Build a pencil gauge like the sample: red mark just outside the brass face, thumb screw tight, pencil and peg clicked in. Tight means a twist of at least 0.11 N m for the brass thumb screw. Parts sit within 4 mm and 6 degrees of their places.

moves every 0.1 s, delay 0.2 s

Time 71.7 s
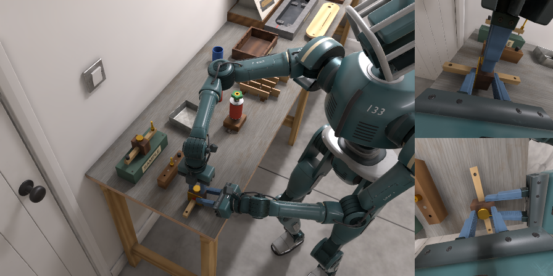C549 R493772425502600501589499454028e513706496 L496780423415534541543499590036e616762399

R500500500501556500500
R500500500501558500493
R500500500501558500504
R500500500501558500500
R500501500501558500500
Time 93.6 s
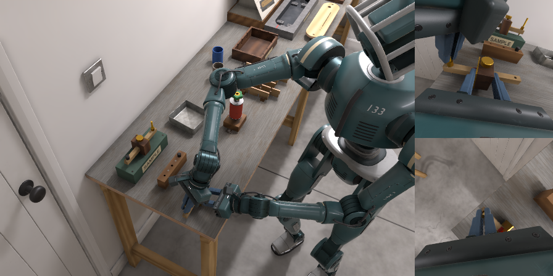C549 R483775407469594483446498584006e514710490 L496780423415534541543498590036e616762399

R500508501 L500501500497500501500
R500503501 L500501500498500500500
R500500500 L500501499499500500500
R500497500 L500501499500500500500
hold
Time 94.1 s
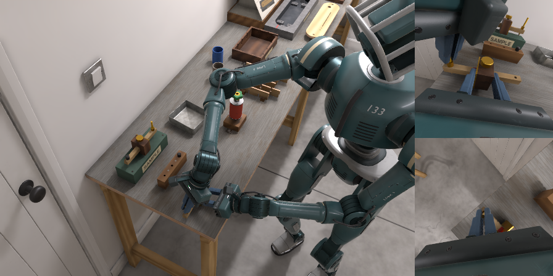C549 R483775407470594483446498584006e514710490 L496780423415534540543499590036e616763399

hold
R500498500
hold
R500498500501500500528
hold
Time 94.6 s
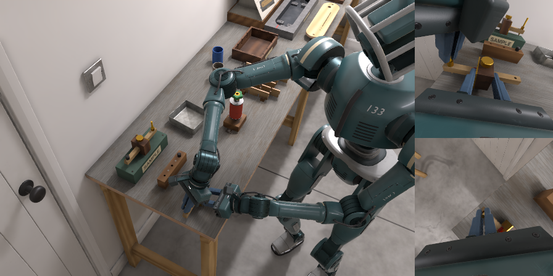C549 R483775407470594482446498584006e514710490 L496780423415534540543499590036e616763399

hold
hold
hold
hold
R500500500
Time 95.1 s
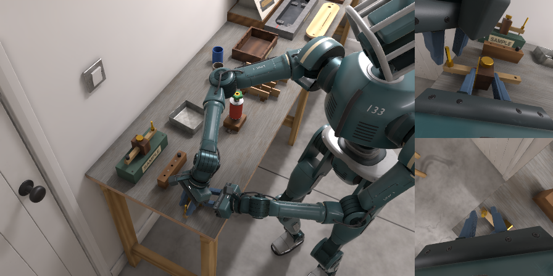C549 R483774407470594483446498584034e514710490 L496780423415534540543499590036e616762399

R500493500
R500484500499500500500e498490504
R500478501e497487503
R499477504500501500500
R497481519500503500500
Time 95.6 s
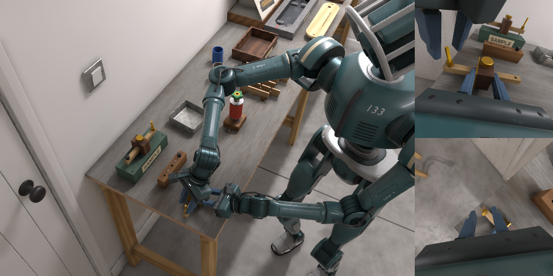C549 R483769407470594482446498584034e514708490 L496780423415534540543499590036e616762399

R494486535499505499500
R493492547499506499500
R492497552500506499500
R492499554500506499500
R492500554500506499500
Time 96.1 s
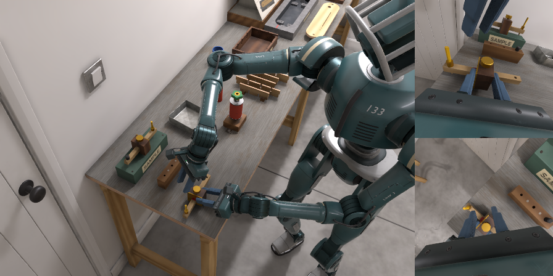C549 R481761424469594484453500588034e512703504 L496780423415534540543499590036e616763399

R492500554500507499500
R492500553500507498500
R492500550500506498500e515495540
R493502544500505499500e514494532
R495507529500504500500
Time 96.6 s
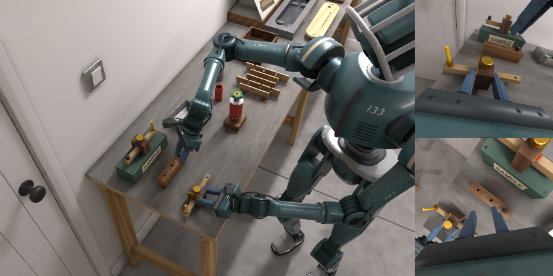C549 R476761454469594487464501593034e517702530 L496780423415534540543499590036e616763399

R497512514
R499509505500501500500
hold
hold
hold
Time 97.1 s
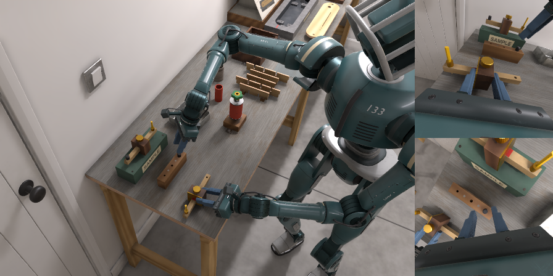C549 R475764465468594488469502595034e522701540 L496780422415534540543499590036e616762399

R500508499501500500500
R500515499501500501500
R500517500501500501500
R500516500501500501500
R500515500
R500512500
